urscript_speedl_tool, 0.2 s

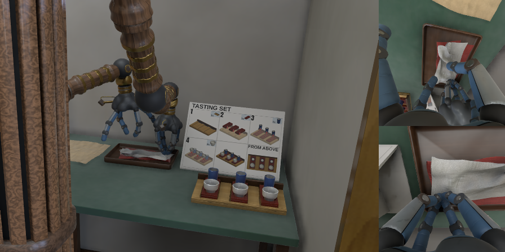R -68 588 1564, 0 100 0, -57 0 82, 0, tips 0 -8 179, 11 0 180, 0 7 181, -11 0 180. L -227 488 1505, 14 99 2, -73 9 68, 40, tips 0 30 179, 139 0 161, 0 -30 179, -139 0 161. Base. Camera 617, 2 28 96, 100 -6 0

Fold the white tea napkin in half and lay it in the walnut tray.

speedl(in_tool([0.000, 0.000, 0.000, 0.00, 0.00, 0.00]), a=5) # right
rq_move(255) # right
set_thumb([0.000, 0.000, 0.000]) # right
set_index([0.000, 0.000, 0.000]) # right
set_middle([0.000, 0.000, 0.000]) # right
set_ring([0.000, 0.000, 0.000]) # right
speedl(in_tool([-0.001, 0.007, 0.004, 0.08, 0.00, 0.03]), a=5) # left
rq_move(203) # left
set_thumb([0.000, 0.000, 0.000]) # left
set_index([0.000, 0.000, 0.000]) # left
set_middle([0.000, 0.000, 0.000]) # left
set_ring([0.000, 0.000, 0.000]) # left
set_base([0.000, 0.000, 0.00])
